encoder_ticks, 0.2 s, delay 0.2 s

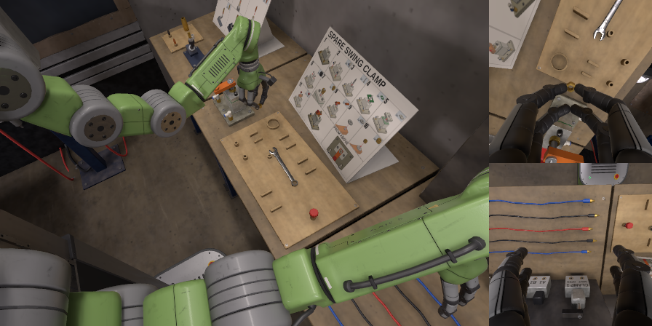R joints 14 10 73 32 116 152 12, 561 -320 269, 0 0 -100, 0 100 0, 126, tips 18 -74 147, 18 74 147, -18 74 147, -18 -74 147. L joints 15 24 16 67 129 136 138, 573 329 125, 1 0 -100, -91 -42 0, 9, tips 18 13 146, 18 -13 146, -18 -7 145, -18 7 145. Torso joints 804. Base. Camera 299 -316 817, 15 53 -83, 88 -46 -14
2212,2162,2873,2412,3370,3782,2182,126,18,-74,147,18,74,147,-18,74,147,-18,-74,147,2221,2321,2231,2815,3515,3600,3619,9,18,13,146,18,-13,146,-18,-7,145,-18,7,145,804,0,0,2048

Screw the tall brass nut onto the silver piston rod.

2211,2162,2872,2412,3370,3782,2182,126,18,-74,147,18,74,147,-18,74,147,-18,-74,147,2357,2349,2284,2780,3434,3702,3538,0,18,9,144,18,-7,144,-18,-7,144,-18,7,144,804,0,0,2048
